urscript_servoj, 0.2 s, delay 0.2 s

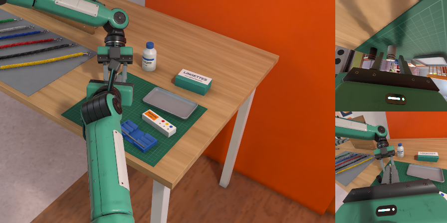R joints 55 -17 -83 86 -154 31 29, 382 452 947, 13 96 -25, 99 -14 0, 3. L joints 100 98 -122 89 135 -80 69, 372 571 837, 0 -72 -70, 100 0 -1, 44. Torso joints 583. Camera 415 -377 1552, 10 75 -65, 99 -8 7
servoj([0.9660, -0.2999, -1.4559, 1.5019, -2.6917, 0.5460, 0.5118]) # right
rq_move(248) # right
servoj([1.7506, 1.7106, -2.1354, 1.5558, 2.3517, -1.4002, 1.1991]) # left
rq_move(152) # left
set_torso([0.583])

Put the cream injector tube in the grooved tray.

rq_move(255) # right
servoj([1.7624, 1.7182, -2.0814, 1.5515, 2.5626, -1.5316, 1.2174]) # left
rq_move(203) # left
